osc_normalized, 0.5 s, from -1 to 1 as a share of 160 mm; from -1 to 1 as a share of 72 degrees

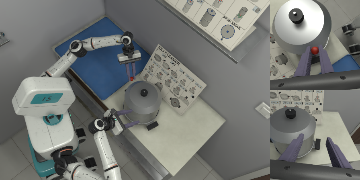R 461 -145 1142, 82 10 -57, 12 -99 0, 64. L 562 103 1112, -5 -47 -88, -99 12 0, 20. Base. Camera 198 -564 2394, 24 40 -88, 91 -41 6

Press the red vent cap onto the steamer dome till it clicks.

[0.000, 0.000, 0.000, 0.000, 0.000, 0.000, 0.00, 0.095, -0.455, 0.223, 0.000, -0.003, 0.261, 1.00, 0.000, 0.000, 0.000]
